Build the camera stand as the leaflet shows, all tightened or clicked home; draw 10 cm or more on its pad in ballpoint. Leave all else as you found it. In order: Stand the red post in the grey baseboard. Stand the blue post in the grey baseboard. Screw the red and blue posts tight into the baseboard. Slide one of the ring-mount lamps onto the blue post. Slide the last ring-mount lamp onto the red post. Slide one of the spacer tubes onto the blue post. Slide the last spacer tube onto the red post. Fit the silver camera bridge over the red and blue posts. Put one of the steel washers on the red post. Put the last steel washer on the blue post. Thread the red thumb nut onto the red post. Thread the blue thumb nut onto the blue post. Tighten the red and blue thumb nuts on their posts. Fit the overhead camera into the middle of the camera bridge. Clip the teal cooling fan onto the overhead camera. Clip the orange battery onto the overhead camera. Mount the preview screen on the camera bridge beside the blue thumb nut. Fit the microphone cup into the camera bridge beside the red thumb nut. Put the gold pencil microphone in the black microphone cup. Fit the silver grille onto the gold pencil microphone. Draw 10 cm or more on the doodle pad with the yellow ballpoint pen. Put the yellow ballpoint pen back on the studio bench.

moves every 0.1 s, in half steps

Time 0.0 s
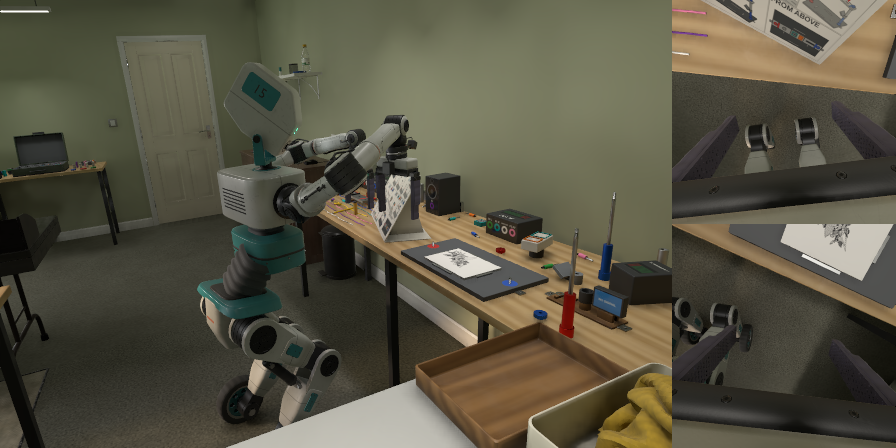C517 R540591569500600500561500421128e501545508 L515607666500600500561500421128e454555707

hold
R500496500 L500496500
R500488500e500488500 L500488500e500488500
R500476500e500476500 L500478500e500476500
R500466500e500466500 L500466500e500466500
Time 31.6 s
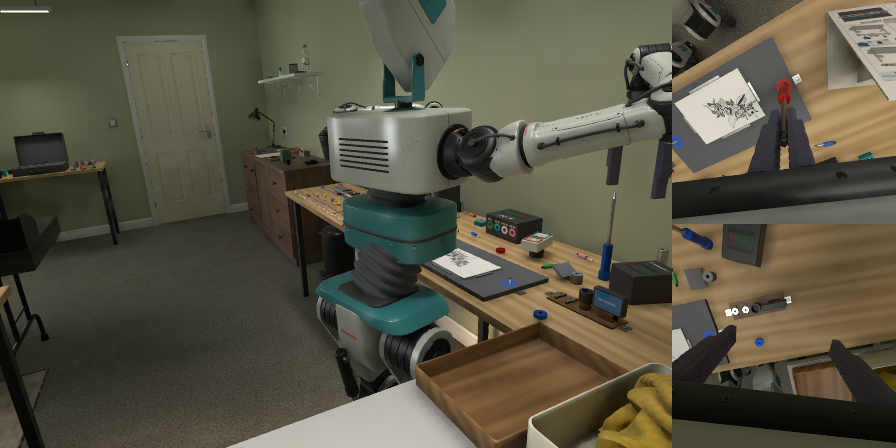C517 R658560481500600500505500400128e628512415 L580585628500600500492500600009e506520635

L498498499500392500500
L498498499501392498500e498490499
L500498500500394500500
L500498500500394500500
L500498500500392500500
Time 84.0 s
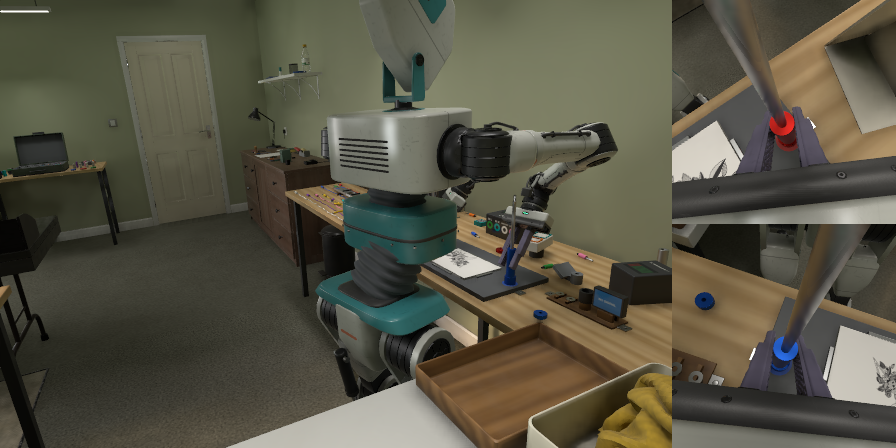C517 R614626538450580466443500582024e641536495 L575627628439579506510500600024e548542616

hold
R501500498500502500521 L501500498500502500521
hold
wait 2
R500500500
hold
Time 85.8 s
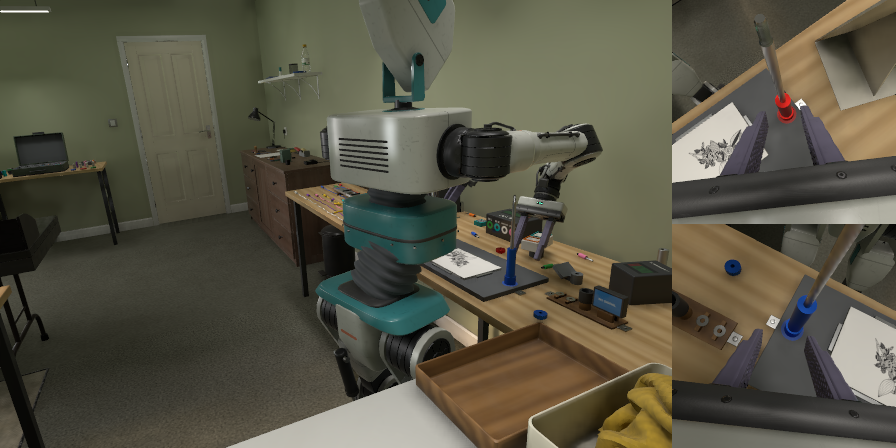C517 R630622544459583464430496571058e637537503 L588604627448585506511500599045e552532613

R540506498513466493500 L504394498496500482500
R540506498512466494500e499486504 L503394500496500482500e456416524
R541506496509466495500 L497400500496498482500e454416517
R541506496508466493500 L488408503498498483500
R538506496506466495500 L470424507498500483500
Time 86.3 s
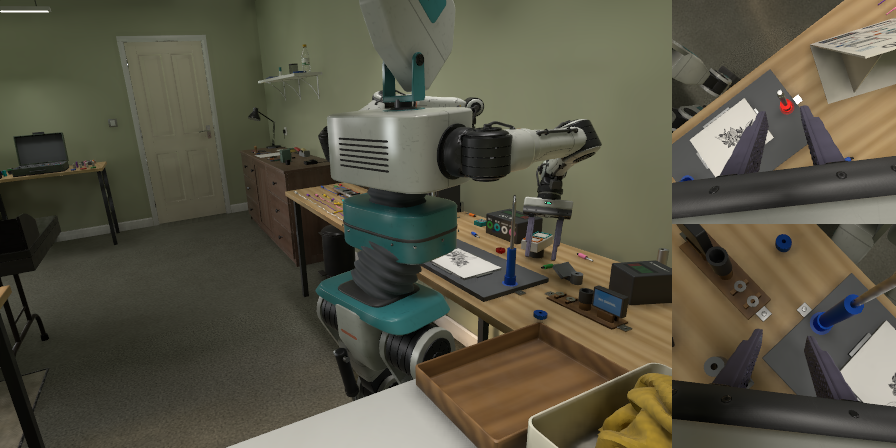C517 R640624543474588461412495547058e637534504 L588579627463593504510500599045e538511621

R540506498505466496500 L451438511498500483500
R540506498505466496500 L431456518496500482500
R540506498504464495500 L416468521496500482500
R541506496502464494500 L405476522498500483500
R541504496501464496500 L402478523498500483500
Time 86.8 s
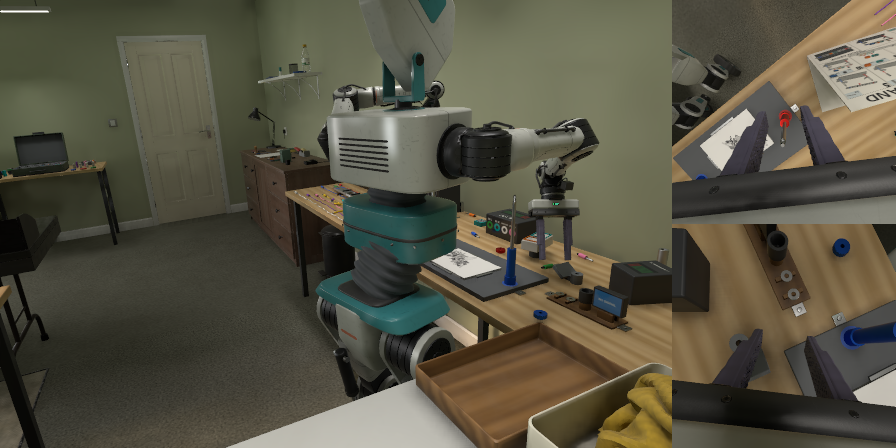C517 R652626542493591458401497512058e636534505 L565567632482598502511500599045e507505631

R541504496500464497500 L402480523497500485500
R540504498498466496500 L402480523497498485500
R540506498498466496500 L403480524497500485500
R540504498495464496500e497506500 L410482522498500486500
R538504496494466498500e498512503 L429486516499500489500
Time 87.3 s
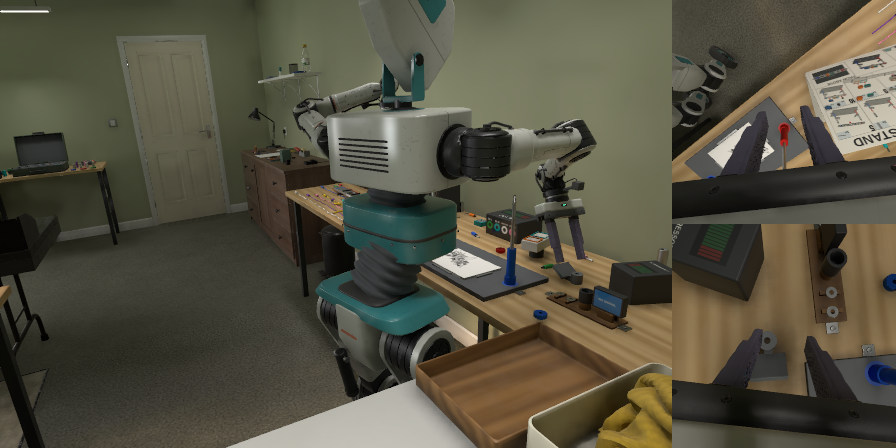C517 R663627541510589456402500478058e635534506 L540561638498600500510500599045e473515631

R534504498494470498500 L453490512498500493500
R528504499495476496500 L475494506
R520502497497484498500
R511500499498492499500
R506500499
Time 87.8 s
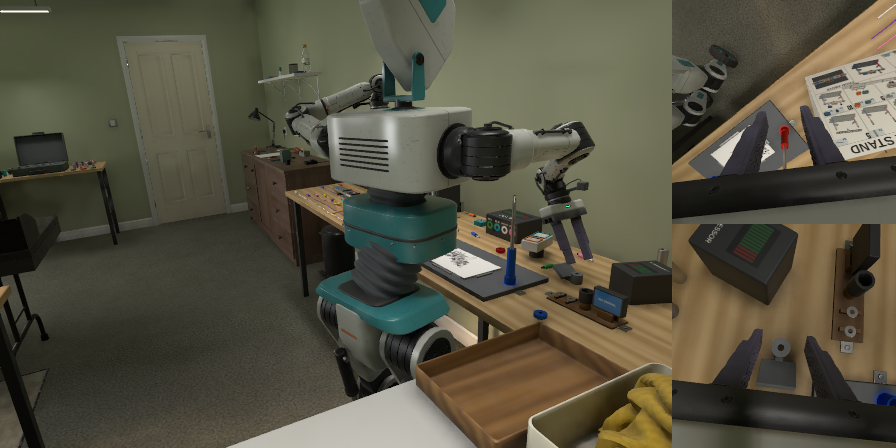C517 R669627541518588456407500463058e635536507 L536560639500600500511500599045e466519629

hold
hold
R500522500
R500544500
R499558502500500503500
R500558503e483550509
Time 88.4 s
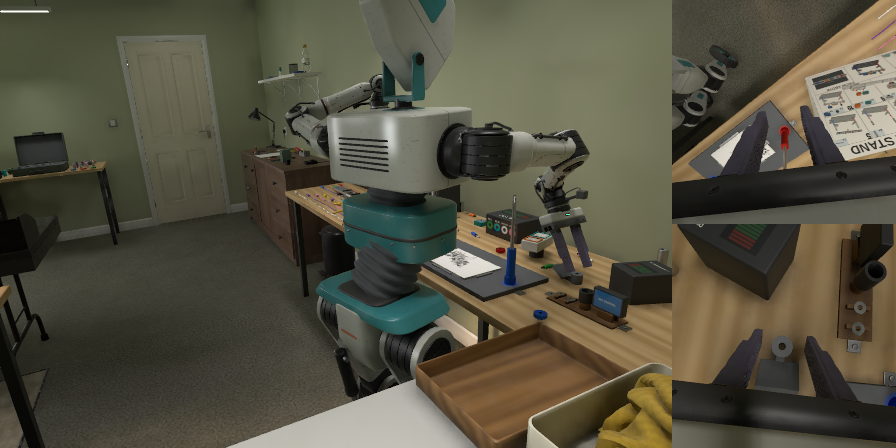C517 R669634541518588455407500463058e632542509 L536560639500600499511501599045e466518629

R500548500e486546505
R500532500 L500500500
R500516500
hold
hold
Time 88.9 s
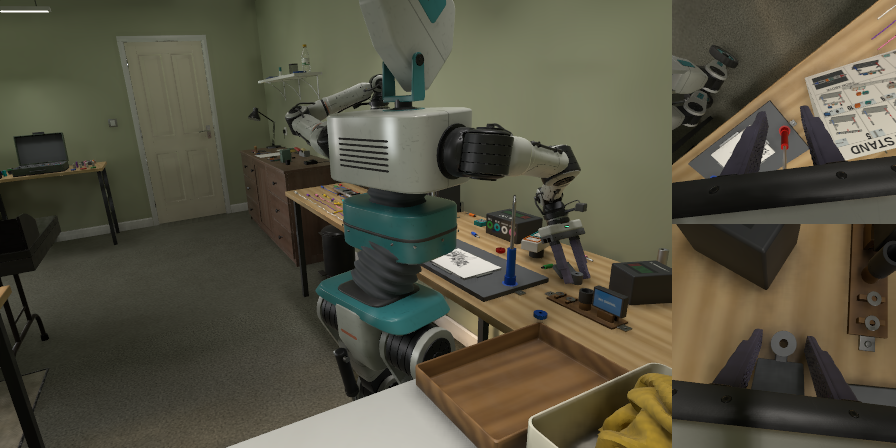C517 R669643541517588456407499463058e630549510 L536560639500600499511501599045e466519629

hold
R502500501500500500460
R500500500500500500460
R499500502500500500460
R500500500500500500460
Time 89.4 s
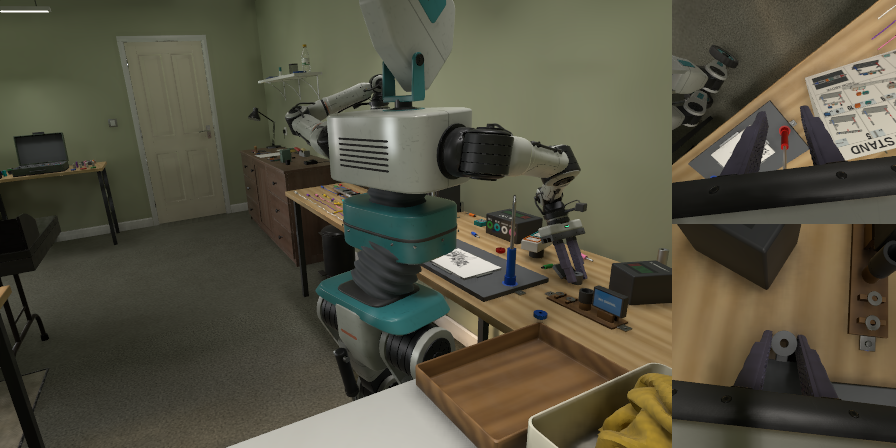C517 R669643541517588456407500463031e630549510 L536560639500600499511501599045e466519629

R500500500500500500467
hold
hold
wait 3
R500478500
R498454499
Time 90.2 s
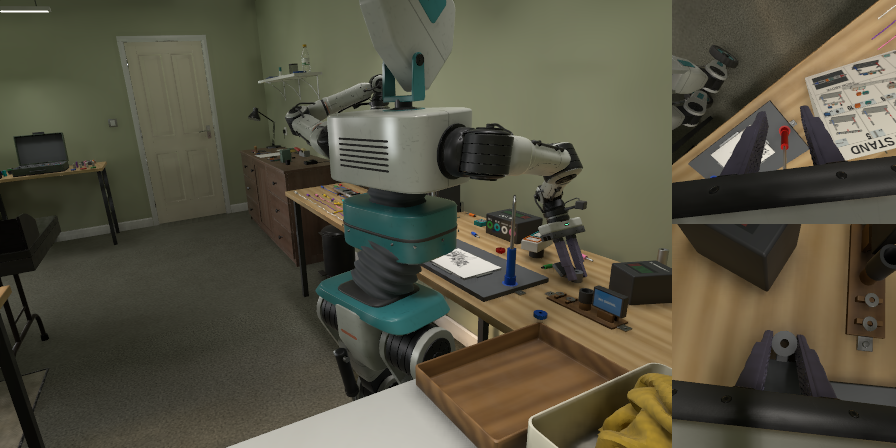C517 R669640541518588456407500463030e631548510 L536560639500600499511501599045e466519629

R493432500 L500500500
R486418499
R481404498
R478398499500500500500
R476394499
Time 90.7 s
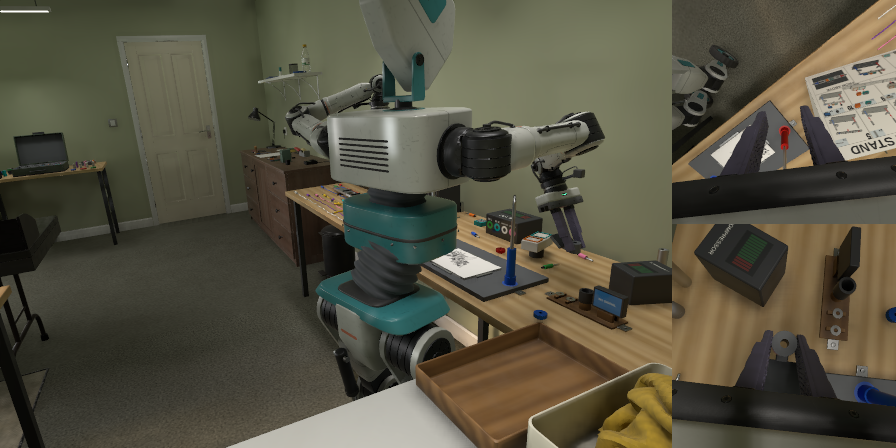C517 R664615541518588457408501462030e637530503 L536560639500600499511501599045e466519629

R476394499
R477394500
R478396499497500500500
R477396497
R474396498499500502500
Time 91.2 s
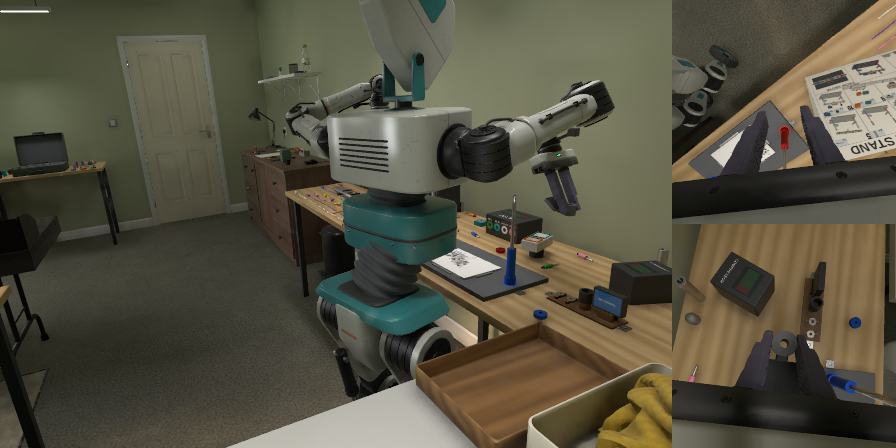C517 R659589541519588456408501462030e638513498 L536560639500600499511501599045e466519629

R468404498e486442489
R460418499e475434496
R443436499498498499500e474440498
R428454498e471444498
R412476496e473454502
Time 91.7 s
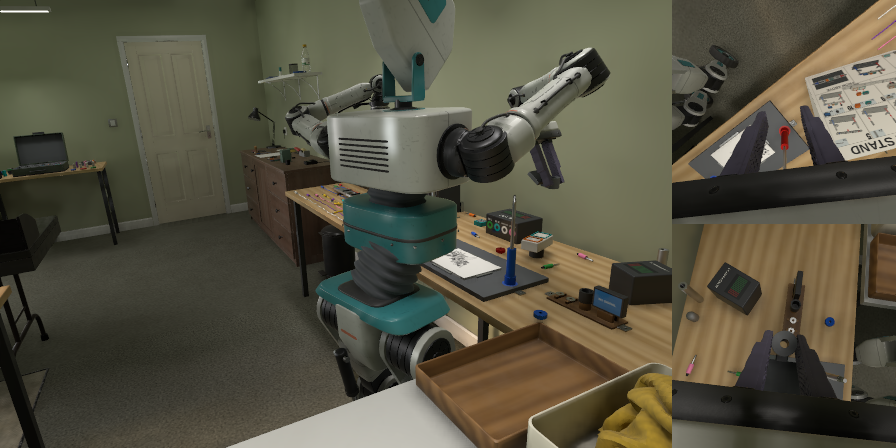C517 R643568540520588456408501461030e632497496 L536560639500600499511501599045e466519629

R401490497e478468506
R400498496e481480511
R404502497e482486514
R431508498500500503500e487494513
R460514499
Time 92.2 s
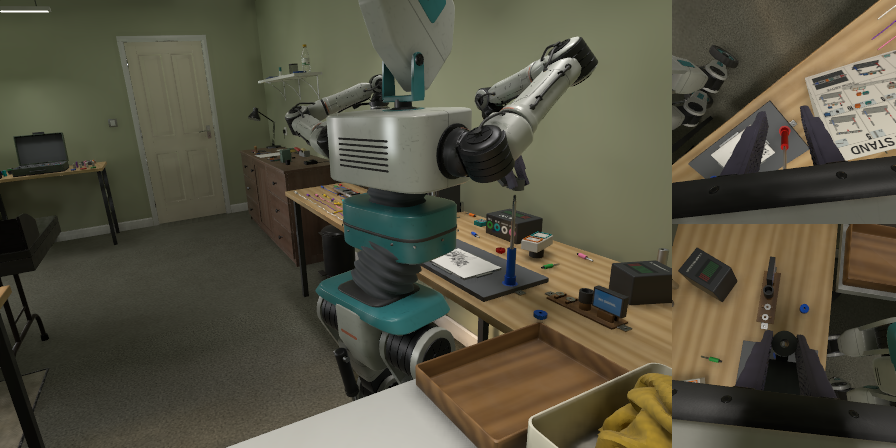C517 R619568539519588456408501460030e626491498 L535560639500600499511501599045e466519629

R484510501
R497504500
hold
hold
R502502501
R505504504
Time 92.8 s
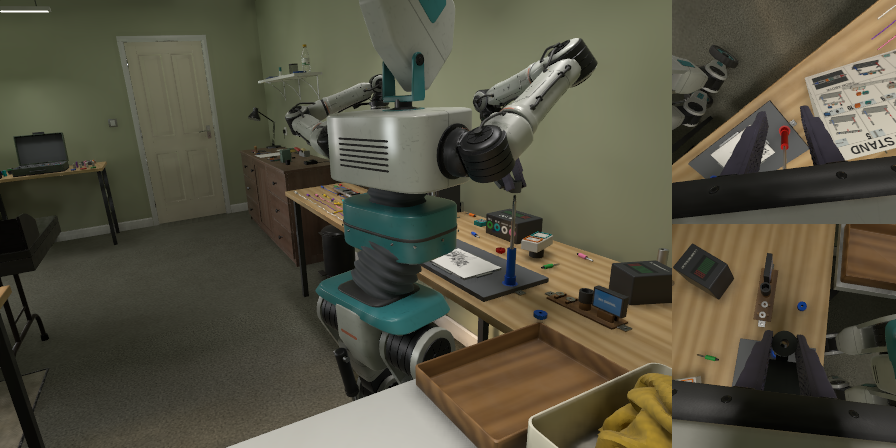C517 R619570539519588456408500461030e626491499 L536560639500600499511501599045e466519629

R506506505498498499500
R508506503
R506506502
R503508502
R502510501
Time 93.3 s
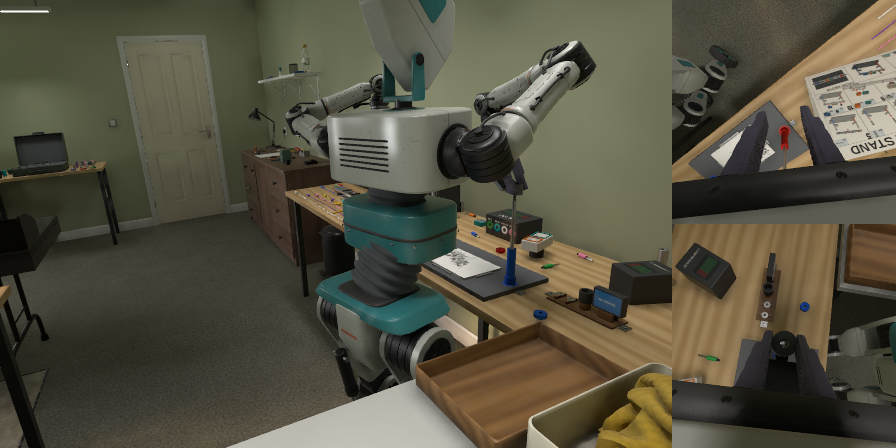C517 R620572540519588456408500460030e627492500 L536560639500600499511501599045e466519629

R500510500
R500512500
R500500500
hold
hold
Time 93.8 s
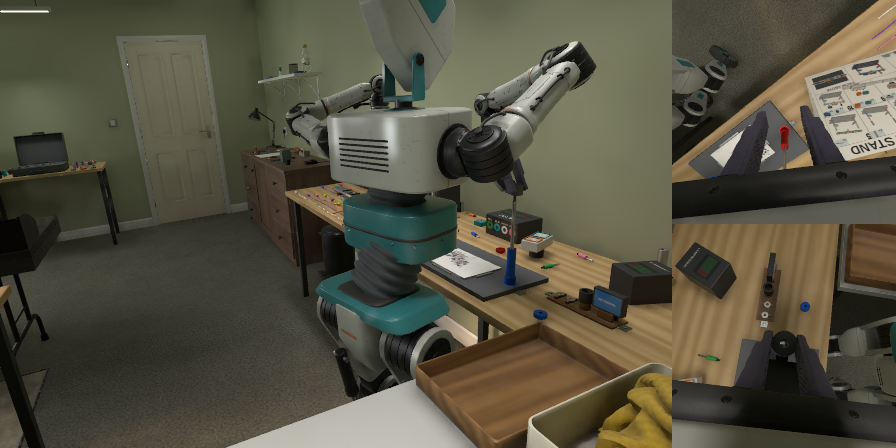C517 R620572540520588456408500460030e627493500 L536560639500600499511501599045e466519629

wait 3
R500502500
R499504502
R499510502500498500500
R499514502
R500500500500500500500
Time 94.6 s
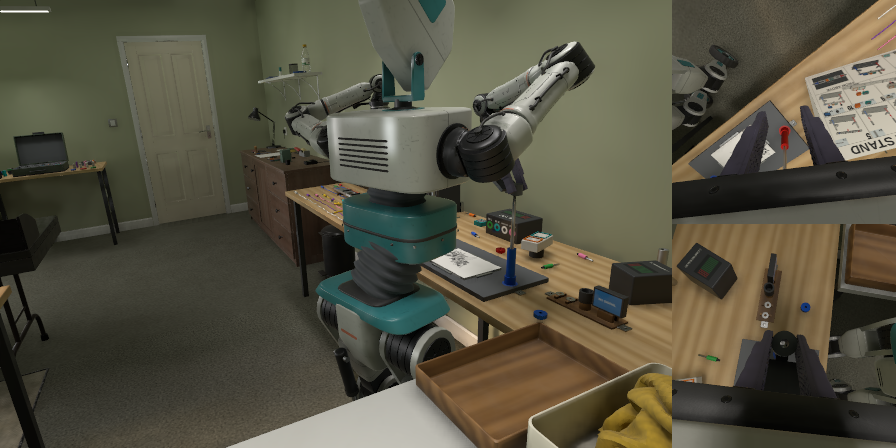C517 R620572540520587455409500459030e626493501 L535560639500600500511500599045e466518629

hold
R500500500502500501500
hold
hold
hold
R500492500
